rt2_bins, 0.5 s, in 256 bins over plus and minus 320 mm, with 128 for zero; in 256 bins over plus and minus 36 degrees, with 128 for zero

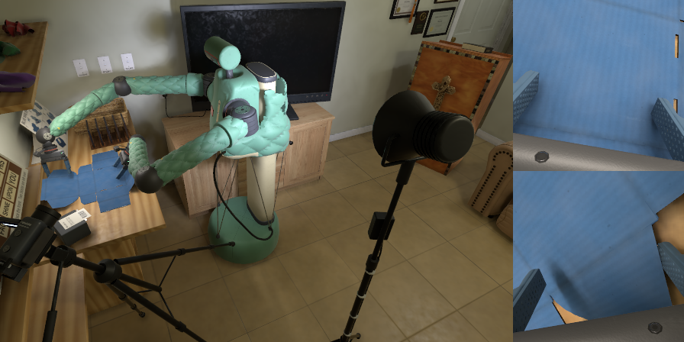R 1019 -149 157, -2 38 -92, 91 -37 -17, 109. L 731 -71 138, 69 2 -73, 3 -100 0, 110. Base. Camera 621 1563 1247, -33 -72 -61, -91 41 1

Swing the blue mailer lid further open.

0 125 126 150 152 173 141 3 128 128 128 128 128 128 0 128 128 128
